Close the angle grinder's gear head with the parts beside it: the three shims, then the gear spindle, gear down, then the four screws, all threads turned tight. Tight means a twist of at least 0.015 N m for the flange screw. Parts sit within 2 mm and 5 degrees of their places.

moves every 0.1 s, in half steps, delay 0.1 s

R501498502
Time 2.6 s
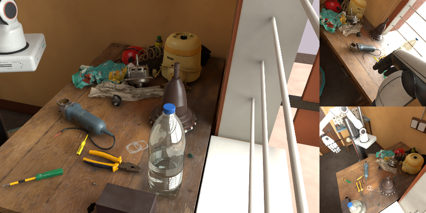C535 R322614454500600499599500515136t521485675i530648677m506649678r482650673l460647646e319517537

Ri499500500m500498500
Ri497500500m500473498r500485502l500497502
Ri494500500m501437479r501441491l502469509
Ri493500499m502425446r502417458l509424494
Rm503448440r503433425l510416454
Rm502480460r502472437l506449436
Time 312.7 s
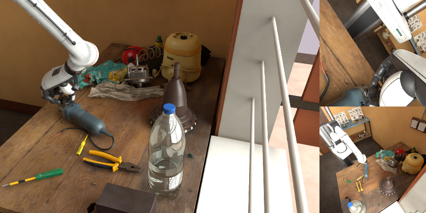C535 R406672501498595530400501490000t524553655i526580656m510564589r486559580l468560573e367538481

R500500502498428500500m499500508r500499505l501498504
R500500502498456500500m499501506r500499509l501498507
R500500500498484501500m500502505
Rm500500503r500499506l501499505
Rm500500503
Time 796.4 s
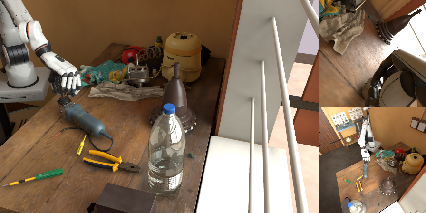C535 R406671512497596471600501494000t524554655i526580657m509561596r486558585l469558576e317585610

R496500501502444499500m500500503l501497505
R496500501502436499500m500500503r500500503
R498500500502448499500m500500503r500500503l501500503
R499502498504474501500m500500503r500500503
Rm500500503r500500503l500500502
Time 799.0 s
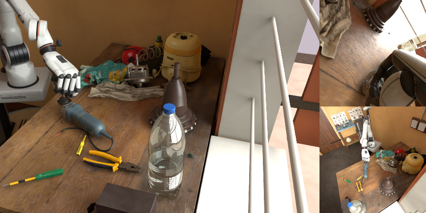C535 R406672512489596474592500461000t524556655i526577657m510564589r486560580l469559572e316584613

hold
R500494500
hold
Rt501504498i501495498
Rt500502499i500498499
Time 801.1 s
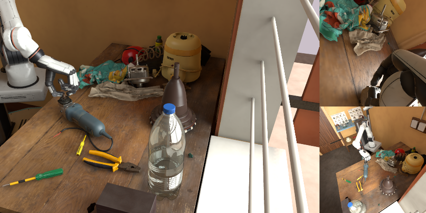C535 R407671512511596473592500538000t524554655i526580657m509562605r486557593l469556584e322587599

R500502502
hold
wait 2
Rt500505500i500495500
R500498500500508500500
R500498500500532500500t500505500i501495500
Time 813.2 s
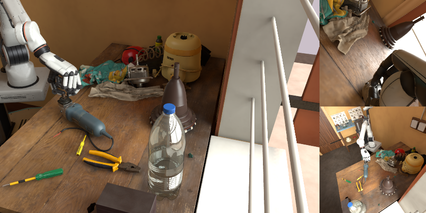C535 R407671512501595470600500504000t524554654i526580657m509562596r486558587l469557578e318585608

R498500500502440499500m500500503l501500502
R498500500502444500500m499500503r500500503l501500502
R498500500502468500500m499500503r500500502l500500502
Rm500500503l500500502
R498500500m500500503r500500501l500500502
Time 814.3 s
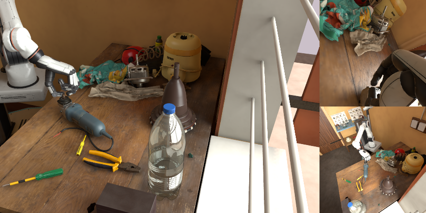C535 R407671512512596473592500540000t524554654i526581657m509561605r486557594l469556584e322587599

R500502502
hold
hold
Rl501500501
R498498501500502500500t500504500i500495500
R500498502500506500500
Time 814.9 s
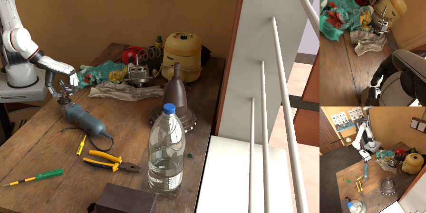C535 R407671512512596473592500540000t524554654i526579657m509561605r486557594l470556585e322587599

R501498502500528500500t500504501i500495500
R502498500500550500500t500499500i500499499
R501498502498558500500t501502498i501497498m500500499r500500499l500500499
R501500502498558501500t501504497i501495497m500500496r500500496l500500496
R501498502498552501500t501506497i501494497m500500495l501500496
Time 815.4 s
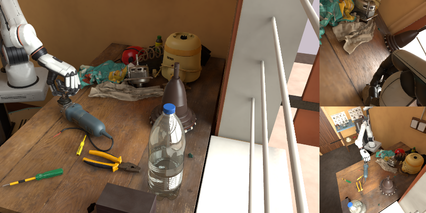C535 R407672512499596472600501498000t524556654i526577657m509561603r486557592l470556583e318585608

R501498502496546499500m500500495r500500496l501501496
R501498502496542499500m500500495r500500496l501501496
R501496502496530499500m500500496r500500496
Rm500500496r500501496l500501497
Rm500500496r500501496l500501497
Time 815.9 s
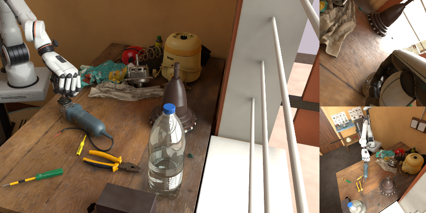C535 R406672512491596473595500468000t524556654i526577657m509562596r486557586l470557577e316584613

Rm500500496r500501496l500501497
Rm500501496r499501496l500501497
hold
Rm500502498r499502498l500501498
R500494500
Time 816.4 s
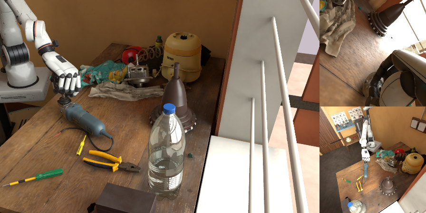C535 R406672512491596472595500468000t524556654i526577657m509563590r486559580l469559573e316584613

hold
Rr500502499
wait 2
R501496502500498500500t501504498i501496498
R501496502500494500500t500501500i500499500r500499500
R500496502500480500500t500499500i500501500
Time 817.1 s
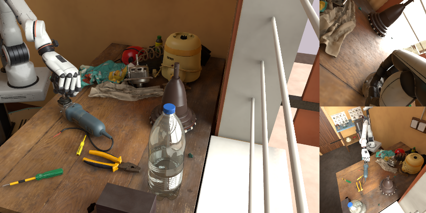C535 R407671512491596472595500470000t525555655i526577657m509564589r486561579l469559572e316584613

R497498503502466500500t500498500i500502500
R496500501502456500500t500497500i500503500
R496502501502450499500t500499500m500499504r500499502l500499502
R496502501502446499500m500498509r500496505l501497507
R496502499502442500500i500501499m500498510r500498508l501498505
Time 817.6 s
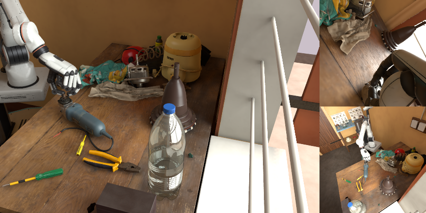C535 R407671512504595470599500512000t525553655i526580658m509562594r486558582l469558575e319585607

R496502499502440500500m500500505l501497505
R498502500504458499500m499500503r500500504l501499506
Rm499499504r500500503
Rm500499505r500500503l500501504
Rm500500503r500500503l500500502
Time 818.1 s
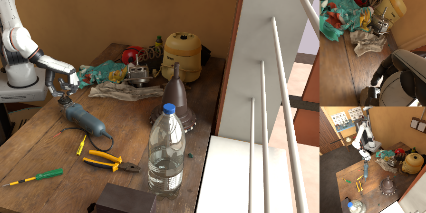C535 R407671512512596473591500541000t525554655i526581657m509561603r486557590l470556583e322587599

Rm500501502r500500503
hold
R498502501t499499500
R498504501
hold
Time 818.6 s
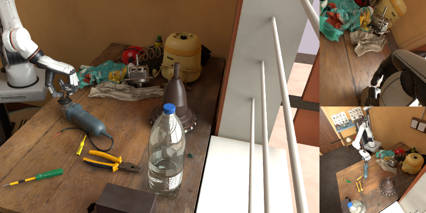C535 R407671512512596474591500541000t524553655i526581657m509561605r486557593l469555585e322587599

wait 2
Rt500505500i500496500
R500498502500506500500i500495500
R500498502500530502500t500505500i500495500
R501498502498552501500t500500499i500499499
R501498502498558500500t501502498i501497498m500500498r500500498l501500498
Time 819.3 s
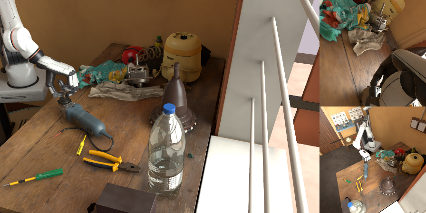C535 R407672512507596473597500526000t524557655i526578657m509561605r486557593l469555585e320586604

R501498502498554500500m500500496r500500496l501501496
R501496502498552500500t501503499m500500495r500500496
R502496500496546499500m500500495r500500496l501501496
R502496500496542499500m500500496r500501497l500501497
R502496500496532499500m500501497r500501497l500501497
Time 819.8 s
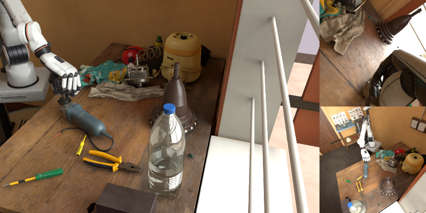C535 R406672512493596473597500478000t524557654i527577657m509562598r486557588l470557579e317584612

hold
R500496500498502501500i500497498m500500499r499501498
hold
R501496502500500500500
hold
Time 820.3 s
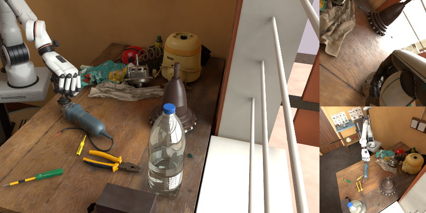C535 R406672512490596473594501467000t524557655i526577657m509562596r486558585l469557577e316584613

R500496500
hold
Rt500502499i500498499
R500496500500498500500t500501500i500501500
R500498500500486500500t500499500
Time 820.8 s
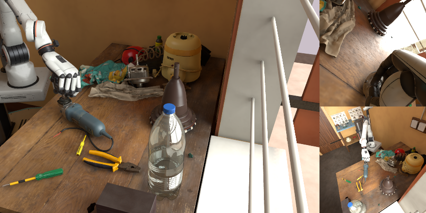C535 R406672512490596473595500467000t524556655i526577657m509562596r486558585l469557577e316584613

R498498501500470500500t500498500i500502500
R498498501500462500500t500498500i500502500
R498500501502456499500
R496502501502448499500t500499500m500500503r500500503l500499502
R496502499502444499500t500499500m500499505
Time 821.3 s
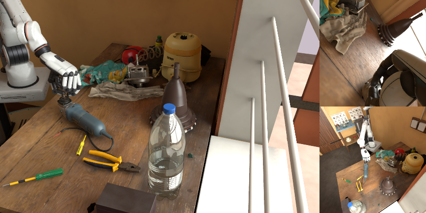C535 R407671512499595470600500500000t524554655i526580657m509562596r486558585l469557577e318585608

R498502500502440500500m500500507l500500502
R498502500504442501500i499500500m500499504r500500503l501500502
R498502501504466499500m500500503l501500502
R498502501m500501502r500500503l500500502
Rr500500503l500500502
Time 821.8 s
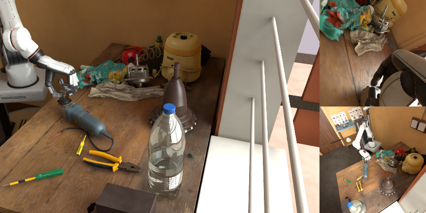C535 R407671512513595473591500542000t524554655i526580657m509561603r486558590l469557581e322587599

Rr500500503l500500502
Rt500503500i500496500m500500501r500499503l501499503
Rt500505500i501495500l501499502
R500500500500508500500i501494500
R502500500500530502500t500500499i500498499
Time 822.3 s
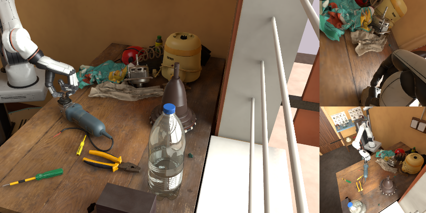C535 R407671512512596474591500541000t524556655i526578658m509562605r486557594l470556585e322587599

R501500502500550502500t500502498i500497497m499500499r500500498l500500498
R501500502498558500500t501505497i501495497m500500495r500500496l501500496
R500498502498556500500t501506497i501494497r500500496l501501496
R501498502498552500500t501504498i501496498m500500495r500500496l501501496
R501498502496546499500t501503498i501497498m500500496r500500496l501501497
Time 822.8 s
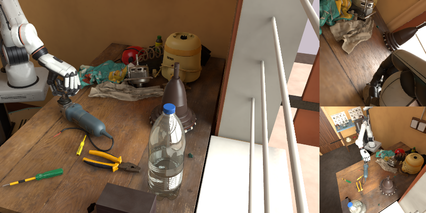C535 R406672512498596473600501495000t524556654i526577657m509562600r486557590l470556581e318585609

R501496502496540499500m500500496r500500496l500501497
R501496502496522499500m500501496r500501497l500501497
R501496502498506500500
Ri500497499m500500499r499502499
Rr499502499
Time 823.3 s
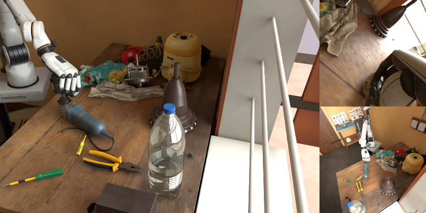C535 R406672512492596473596500471000t524556654i527577657m509563594r486558585l470558576e317584612

Rt501502499i500498499
Ri500499499
R500494500
R500492500
Ri500497499
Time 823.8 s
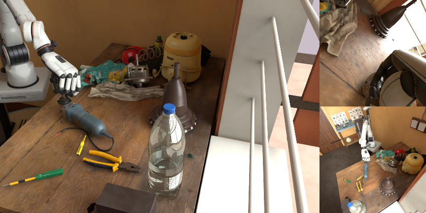C535 R406672512492596473596500472000t524556654i526577657m509562595r485559584l470558576e317584612

Rl500500501
hold
Rt501504498
hold
hold
Rt500502499i500499499
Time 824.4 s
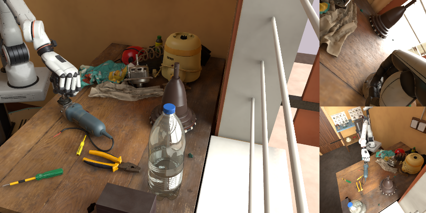C535 R407671512492596473596500472000t524556655i526576657m509562594r485559584l469558577e317584612

R498496501500494500500t500499500i500499500
R498496501500478502500i500501500
R498498501500464500500t500498500i500502500
R498500501500454500500t500497500i500503499
R498500501500448500500t500499500
